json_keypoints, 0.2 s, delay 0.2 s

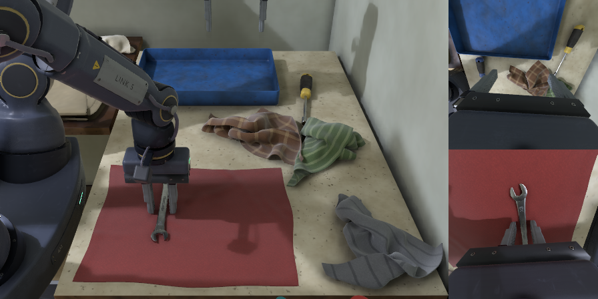R 361 -16 16, 1 0 -100, -100 0 -1, 30. L 499 379 214, 0 0 -100, 100 0 0, 110. Base. Camera 483 -653 611, -1 81 -59, 100 1 0
{"right": {"points": [360.0, -15.7, 136.1, 385.8, -16.2, 16.2, 335.8, -16.2, 16.0]}, "left": {"points": [498.9, 379.3, 333.8, 563.8, 378.7, 213.7, 433.8, 379.3, 213.8]}, "base": [0.0, 0.0, 0.000]}

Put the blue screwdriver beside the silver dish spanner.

{"right": {"points": [361.0, -14.9, 151.6, 398.4, -15.5, 31.7, 324.5, -13.5, 31.5]}, "left": {"points": [499.0, 379.4, 333.7, 563.9, 378.8, 213.7, 433.9, 379.4, 213.8]}}
